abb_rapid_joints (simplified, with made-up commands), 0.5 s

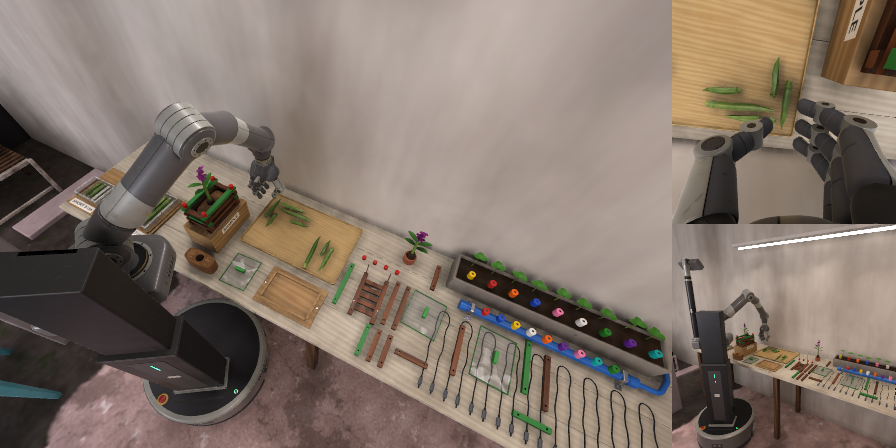R joints 69 44 34 101 -46 53 -96, 468 -383 149, 1 1 -100, 46 89 1, 29, tips 0 -27 176, 30 25 178, 0 25 178, -30 25 178. Torso joints 836. Base. Camera -421 -517 1139, 57 -11 -81, -10 -99 6
MoveAbsJ [68.9,44.0,33.8,100.6,-46.2,52.9,-96.1], v10, fine, tool0;
g_MoveTo 29.1;
Set_thumb [0.0,-27.3,175.6];
Set_index [30.3,25.1,178.2];
Set_middle [0.0,25.0,178.3];
Set_ring [-30.3,24.8,178.2];
Set_torso [835.9];
Set_base [0.0,0.0,0.0];

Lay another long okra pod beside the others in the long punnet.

MoveAbsJ [83.0,46.1,32.2,101.4,-47.5,49.7,-108.8], v400, fine, tool0;
g_MoveTo 28.9;
Set_thumb [0.0,-27.5,175.6];
Set_index [30.3,25.2,178.2];
Set_middle [0.0,24.6,178.2];
Set_ring [-30.3,24.9,178.2];
